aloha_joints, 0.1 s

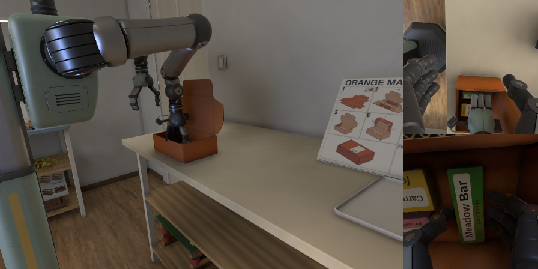R joints 100 2 -115 93 -65 9 91, 475 44 24, 0 1 -100, 0 100 1, 49, tips 0 -35 145, 23 32 147, 0 32 147, -23 32 147. L joints 132 47 -122 127 -74 22 -15, 430 235 192, 0 0 -100, 100 0 0, 95, tips 0 57 145, 23 -56 146, 0 -56 147, -23 -56 147. Torso joints 701. Base. Camera -64 -871 326, 57 78 -24, 80 -60 -7
[2.311, 0.823, -2.123, 2.217, -1.295, 0.388, -0.263, 0.75, 0.000, 0.057, 0.145, 0.023, -0.056, 0.146, 0.000, -0.056, 0.147, -0.023, -0.056, 0.147, 1.752, 0.027, -1.999, 1.628, -1.128, 0.149, 1.594, 0.39, 0.000, -0.035, 0.145, 0.023, 0.032, 0.147, 0.000, 0.032, 0.147, -0.023, 0.032, 0.147, 0.701, 0.000, 0.000, 0.000]

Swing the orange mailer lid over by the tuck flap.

[2.311, 0.823, -2.123, 2.218, -1.294, 0.387, -0.263, 0.76, 0.000, 0.057, 0.145, 0.023, -0.056, 0.146, 0.000, -0.056, 0.146, -0.023, -0.056, 0.147, 1.773, 0.034, -1.980, 1.642, -1.145, 0.165, 1.601, 0.39, 0.000, -0.035, 0.145, 0.023, 0.033, 0.147, 0.000, 0.031, 0.147, -0.023, 0.031, 0.147, 0.702, 0.000, 0.000, 0.000]
